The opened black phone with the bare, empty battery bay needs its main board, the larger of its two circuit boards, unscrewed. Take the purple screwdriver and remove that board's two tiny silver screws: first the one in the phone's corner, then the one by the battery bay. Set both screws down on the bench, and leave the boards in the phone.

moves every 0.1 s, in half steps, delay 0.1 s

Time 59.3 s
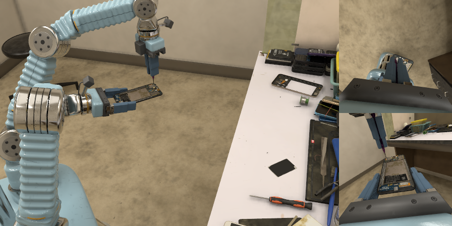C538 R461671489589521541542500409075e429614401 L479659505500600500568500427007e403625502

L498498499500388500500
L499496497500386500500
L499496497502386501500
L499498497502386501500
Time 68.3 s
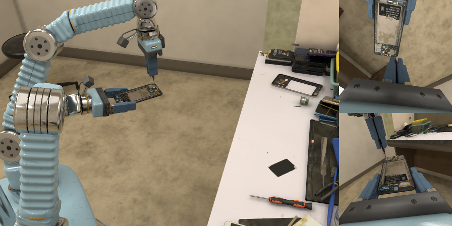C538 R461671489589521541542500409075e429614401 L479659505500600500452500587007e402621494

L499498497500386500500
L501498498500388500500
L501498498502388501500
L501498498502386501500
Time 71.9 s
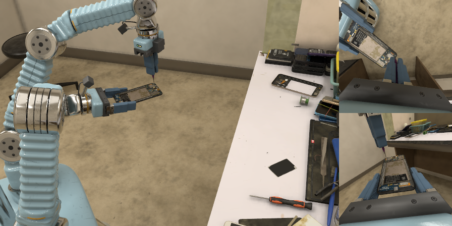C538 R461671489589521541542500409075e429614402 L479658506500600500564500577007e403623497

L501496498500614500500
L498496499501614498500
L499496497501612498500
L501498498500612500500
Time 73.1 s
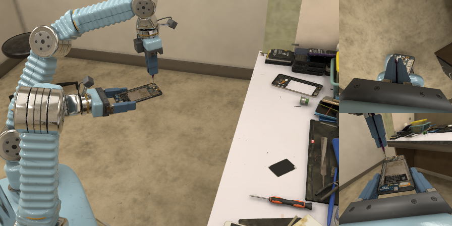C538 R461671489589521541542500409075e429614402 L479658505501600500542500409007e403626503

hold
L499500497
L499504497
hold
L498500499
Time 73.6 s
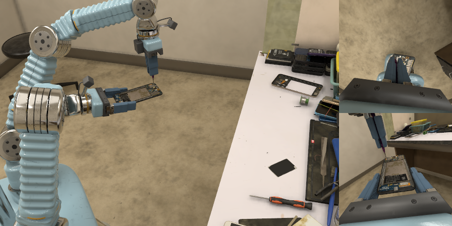C538 R461671489589521541542500409075e429614402 L479659505501600500542500409007e403625504

hold
hold
hold
L501498498499476502500
L500498500499434502500
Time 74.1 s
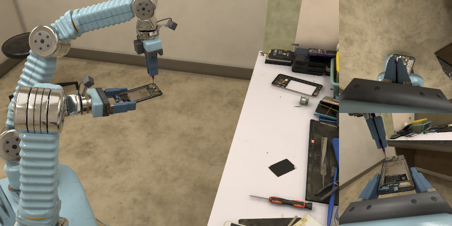C538 R461671489589521541542500409075e429614401 L479659505501600500542500409007e403625504

L499498497502400501500
L497496497503388499500
L499498497500388500500
L498498499500386500500
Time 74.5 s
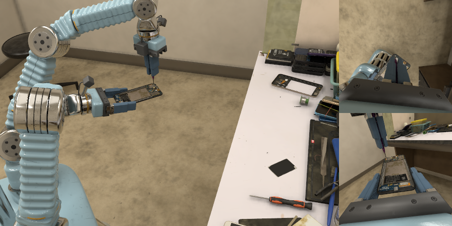C538 R461671489589521541542500409075e429614401 L479659505500600500586500449007e403624502

L498498499500386500500
L498498499500386500500
L499498497500388500500
L499498497500388500500
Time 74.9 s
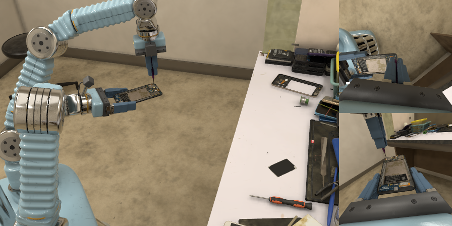C538 R461671489589521541542500409075e429614401 L479659506500600500596500527007e403623499

L499496497500388500500
L498498499500386500500
L499500497500386500500
L499498497500386500500
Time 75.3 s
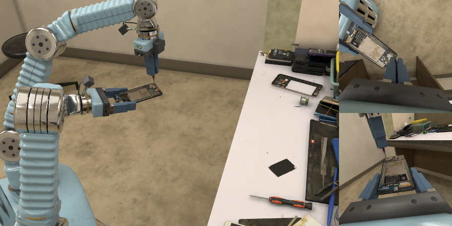C538 R461671489589521541542500409075e429614402 L479659506500600500548500588007e403622497

L499496497500386500500
L499498497500386500500
L499498497500386500500
L499498497500386500500
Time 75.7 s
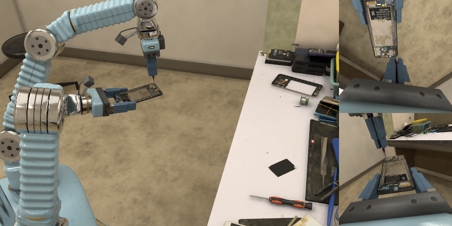C538 R461671489589521541542500409075e429614401 L479659505500600500470500595007e402622494

L501498498502386501500
L501498498502388501500
L499498497501386498500
L499498497501386498500
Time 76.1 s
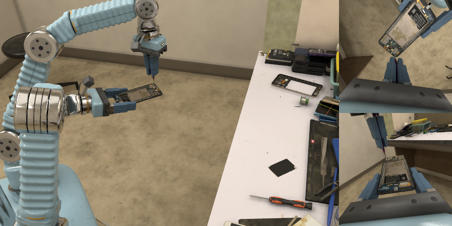C538 R461672489589521541542499409075e429614401 L479659505499600500410499545007e403621492

L499498497500386500500
L501498498500388500500
L500498500500388500500
L500498500500386500500
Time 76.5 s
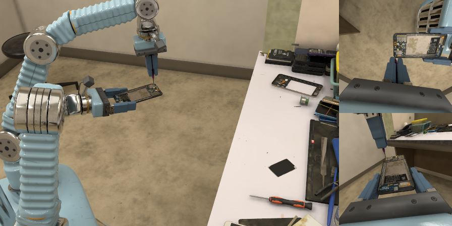C538 R461671489589521541542500409075e429614401 L479659505500600500406500466007e403620489

L501498498502386501500
L501498498502388501500
L498498499500412500500
L498498499501452498500
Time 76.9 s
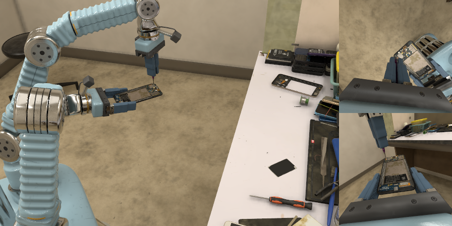C538 R461671489589521541542500409075e429614401 L479659505500600500459500409007e404620486

hold
hold
hold
L498494499
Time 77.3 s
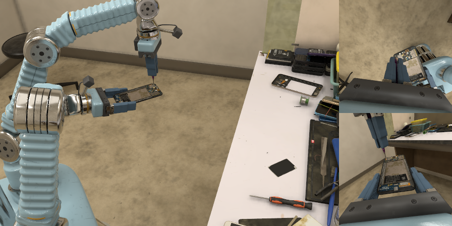C538 R461671489589521541542500409075e429614401 L479659505500600500479500402007e404620485

L498490499500508500500
L498492499500544500500
L499496497500586500500
L499496497500608500500
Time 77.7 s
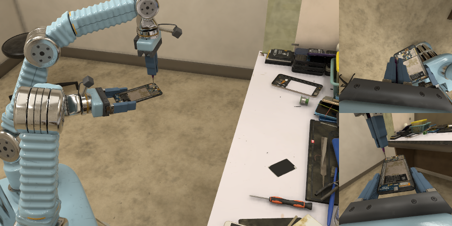C538 R461671489589520541542500409075e429614402 L479659505500600500467500405007e404620485

L499496497500612500500
L498496499500612500500
L496496499500612500500
L496496499500614500500
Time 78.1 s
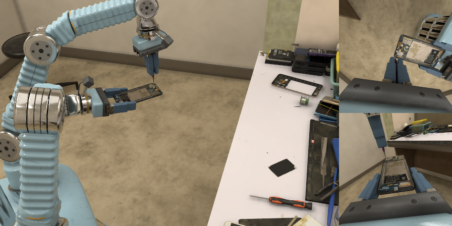C538 R461671489589521541542500409075e429614402 L479658505500600500410500456007e403620488

L498498499500614500500
L498498499500614500500
L498496499500612500500
L499496497500612500500
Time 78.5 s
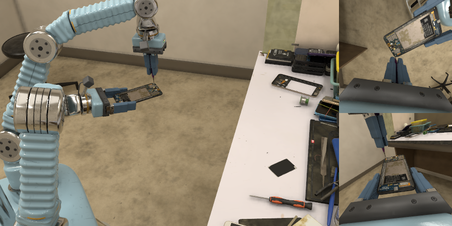C538 R461671489589521541542500409075e429614402 L479659505500600500406500534007e403621492

L498498499500614500500
L498498499500614500500
L500496500500614500500
L501496498502612501500
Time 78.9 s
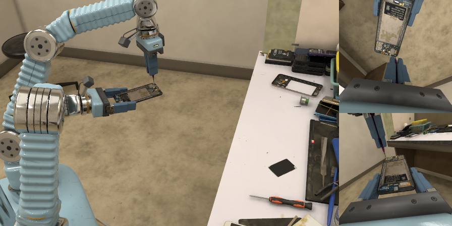C538 R461671489589521541542500409075e429614402 L479659505500600500460500592007e402622494

L501496498502612501500
L498496499500614500500
L498498499500614500500
L498498499500614500500
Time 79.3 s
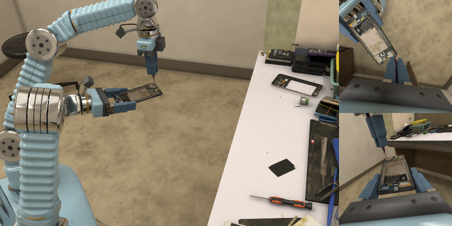C538 R461671489589521541542500409075e429614402 L479658505500600500538500593007e403623497

L501496498500614500500
L501496498500614500500
L501496498500614500500
L499498497500614500500
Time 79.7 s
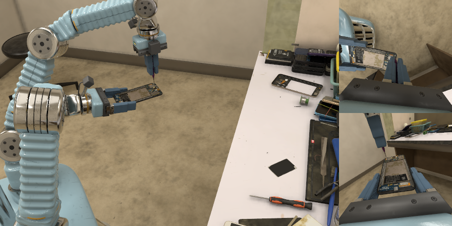C538 R461671489589521541542500409075e429614402 L479658505500600500593500537007e403624499

L499498497500614500500
L499498497500614500500
L501496498500614500500
L501496498500612500500
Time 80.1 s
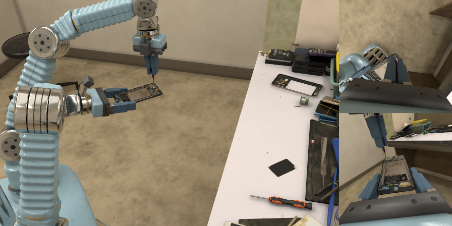C538 R461671489589521541542500409075e429614402 L479658505500600500591500458007e403625501

L499498497500606500500
L499498497500570500500
hold
L498496499498506499500
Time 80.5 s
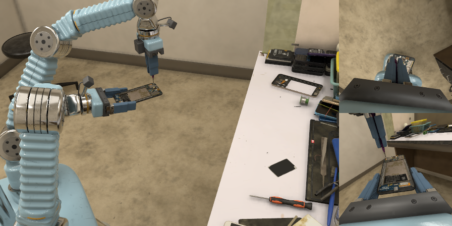C538 R461671489589521541542500409075e429614402 L479659505500600500544500410007e404626503

L498496499
hold
hold
L499500497
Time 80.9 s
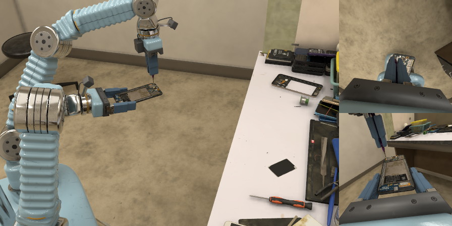C538 R461671489589521541542500409075e429614402 L479658505500600499541499409007e404626504

L498502499
hold
hold
L501498498
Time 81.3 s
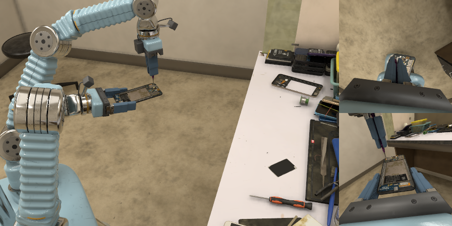C538 R461671489589521541542500409075e429614402 L479659506500600499541499409007e403626504

hold
hold
L499498497502476501500
L499498497502434501500
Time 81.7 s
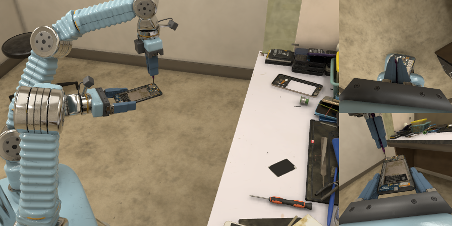C538 R461671489589521541542500409075e429614402 L479659505500600500542500409007e404626504

L497496497501400498500
L496496499501388498500
L498498499500386500500
L499500497500388500500
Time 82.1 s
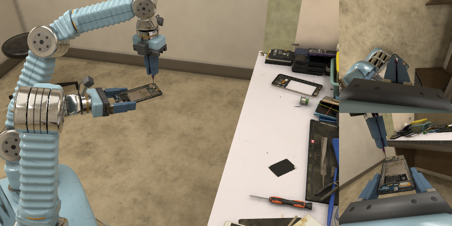C538 R461671489589521541542500409075e429614401 L479659505500600500590500457007e403625502

L499498497500386500500
L498496499500386500500
L498498499500386500500
L498498499500386500500
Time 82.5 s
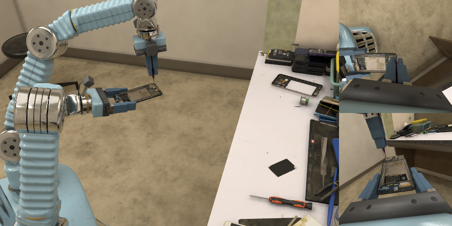C538 R461671489589521541542500409075e429614401 L479659506500600500594500535007e403623500

L497498497500386500500
L499498497500386500500
L499498497500386500500
L499496497500388500500
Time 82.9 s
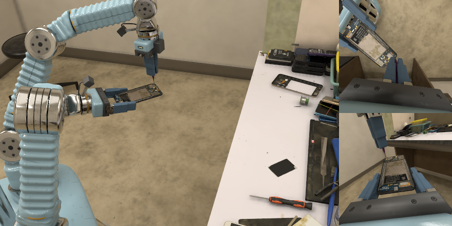C538 R461671489589521541542500409075e429614401 L479659505500600500539500592007e402622497

L499498497500386500500
L499498497500386500500
L501498498500386500500
L499498497501386498500
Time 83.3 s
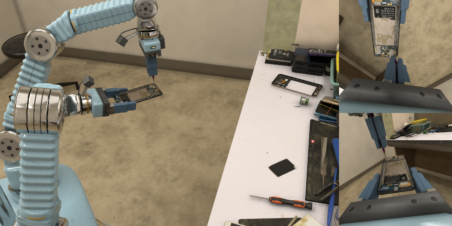C538 R461671489589521541542500409075e429614401 L479659505500600500461500592007e402622495

L499498497501388498500
L499496497500386500500
L501498498500386500500
L501498498500386500500
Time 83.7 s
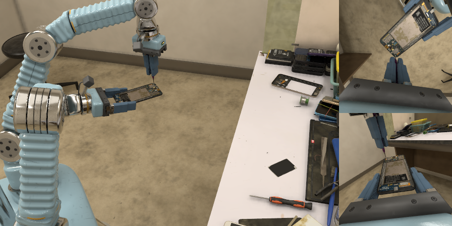C538 R461671489589521541542500409075e429614401 L479659505500600500407500536007e403621492

L499498497500386500500
L500498500500386500500
L501498498502386501500
L501498498502388501500
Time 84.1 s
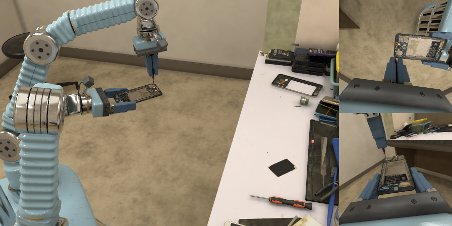C538 R461671489589521541542500409075e429614401 L479659505500600500410500457007e403620489

L498498499500388500500
L498498499501386498500
L498498499501410498500
L501498498500452500500
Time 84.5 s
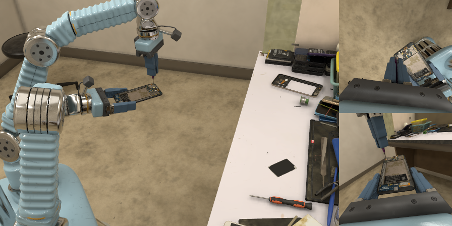C538 R461671489589521541542500409075e429614401 L479659505500600500467500406007e404620486

hold
hold
hold
L498492499
L498490499500508500500
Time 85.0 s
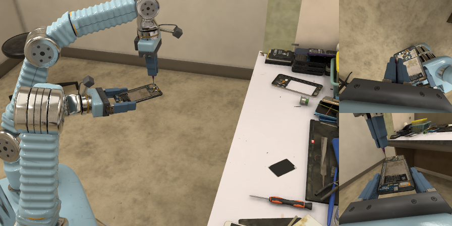C538 R461671489589521541542500409075e429614401 L479659505500600500479500402007e404620485

L499490497500546500500
L499494497502586501500
L498496499500608500500
L496498499500612500500
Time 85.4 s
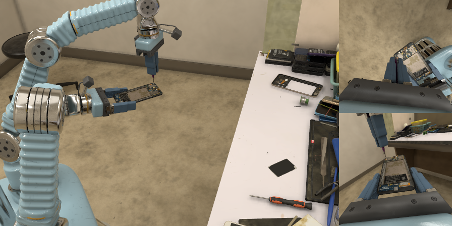C538 R461671489589520541542500409075e429614402 L479658505500600500451500413007e404620486

L497496497500614500500
L497496497500614500500
L499496497500614500500
L498498499500614500500
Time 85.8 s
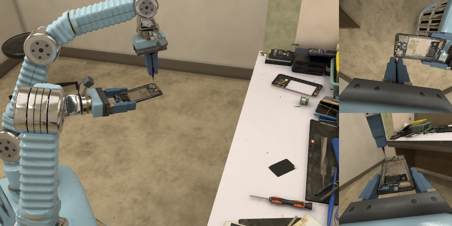C538 R461671489589521541542500409075e429614402 L479658505500600500403500475007e403621489

L498498499500614500500
L498496499500612500500
L498496499500614500500
L498496499500614500500
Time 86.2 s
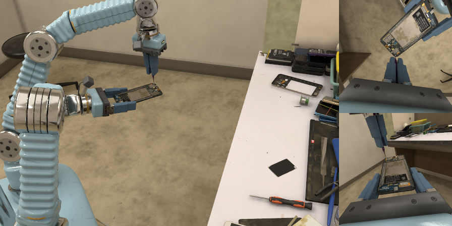C538 R461671489589521541542500409075e429614402 L479658505500600500415500552007e403621492

L498498499500614500500
L498496499500612500500
L500496500500614500500
L500496500500612500500
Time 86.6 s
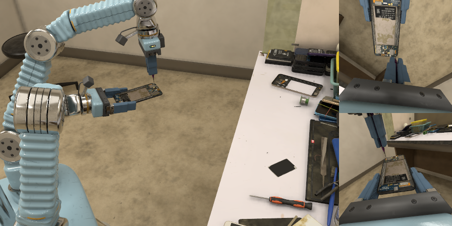C538 R461671489589521541542500409075e429614402 L479658505500600500479500598007e402622495

L500498500500614500500
L498498499500614500500
L501498498500614500500
L501496498500614500500
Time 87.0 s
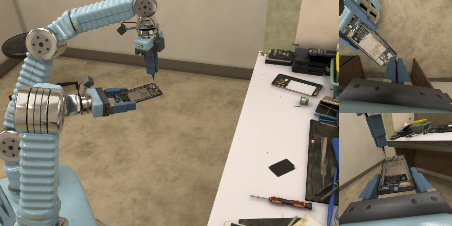C538 R461671489589521541542500409075e429614402 L479658506500600500556500583007e403623498

L498496499501612498500
L499496497501614498500
L501498498500614500500
L501498498502614501500
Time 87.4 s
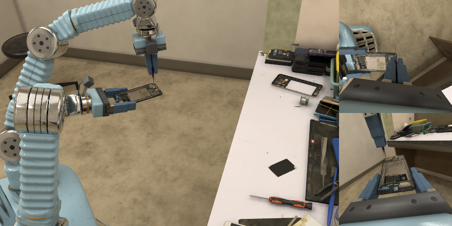C538 R461671489589521541542500409075e429614402 L479658506500600500598500517007e403624500

L499498497500614500500
L499496496500614500500
L501496498500614500500
L499498497501606498500
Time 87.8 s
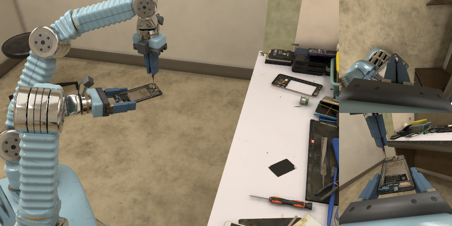C538 R461671489589521541542500409075e429614402 L479658505500600500581500441007e404625502

L496498499501568498500
L499496497500528500500
hold
hold
